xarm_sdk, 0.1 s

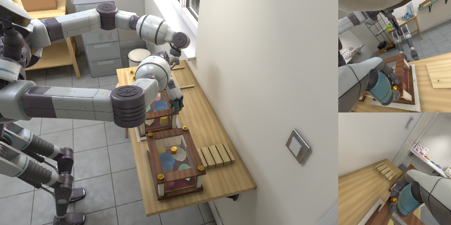R 753 -114 166, 1 1 -100, 23 -97 -1, 14, tips 21 40 153, 33 74 154, 8 75 154. L 750 115 167, 1 -1 -100, 89 45 0, 13, tips 21 -39 153, 33 -73 154, 8 -72 154. Base. Camera 473 -1040 1067, 19 69 -70, 97 -25 1
right.set_servo_cartesian([753.0, -113.5, 165.7, -179.7, -0.6, 13.2])
right.set_gripper_position(100)
right.move_thumb(20.6, 40.0, 152.9)
right.move_index(33.3, 74.1, 153.7)
right.move_middle(8.4, 74.8, 153.8)
left.set_servo_cartesian([749.5, 114.6, 167.5, 180.0, 0.7, 117.0])
left.set_gripper_position(94)
left.move_thumb(21.0, -38.8, 152.8)
left.move_index(33.4, -73.3, 154.2)
left.move_middle(8.2, -71.6, 153.8)
base.move(0.0, 0.0, 0.0)

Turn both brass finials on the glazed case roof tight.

right.set_servo_cartesian([751.9, -115.6, 166.5, -180.0, 0.1, 13.1])
right.set_gripper_position(3)
right.move_thumb(21.8, 53.7, 148.9)
right.move_index(32.2, 68.8, 152.0)
right.move_middle(8.4, 71.0, 152.4)
left.set_servo_cartesian([748.2, 114.4, 168.3, 179.7, -0.1, 117.0])
left.set_gripper_position(3)
left.move_thumb(22.1, -52.7, 148.9)
left.move_index(32.2, -66.6, 152.0)
left.move_middle(8.2, -66.8, 151.7)
base.move(0.2, -0.1, 0.0)
